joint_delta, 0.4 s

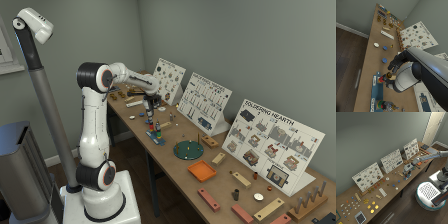R joints -49 11 108 24 35 -61, 387 506 136, 1 0 -100, 23 97 1, 36, tips 22 38 176, 34 95 179, 9 95 178, -14 57 94, -31 55 84. Torso joints 457. Base. Camera 153 -734 827, 24 85 -48, 95 -30 -7

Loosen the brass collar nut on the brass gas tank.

R501514511533476476501t500500500i500500500m500500500r500500500l500500500 B500500500
